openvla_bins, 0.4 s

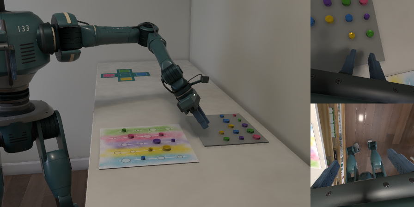R -446 -69 907, 0 95 33, -90 15 -42, 110. L 176 69 1189, 56 81 14, -23 32 -92, 29. Base. Camera 510, 0 -95 -33

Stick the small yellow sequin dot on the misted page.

128 128 128 128 128 128 255 172 130 144 128 132 129 67 128 128 128
